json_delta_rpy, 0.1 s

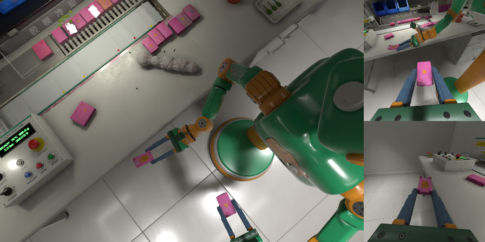R 429 -264 65, 94 -18 -30, -21 -98 -6, 37. L 337 26 170, -20 -79 -58, -97 25 0, 39. Camera 354 -160 1004, -10 -14 -99, -77 64 -1

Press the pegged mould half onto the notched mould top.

{"right": {"position": {"x": -2.9, "y": 6.7, "z": 1.0}, "rotation": {"roll": -0.4, "pitch": -0.3, "yaw": 6.5}, "grip": 0.39}, "left": {"position": {"x": -1.6, "y": -9.0, "z": -3.2}, "grip": 0.37}}
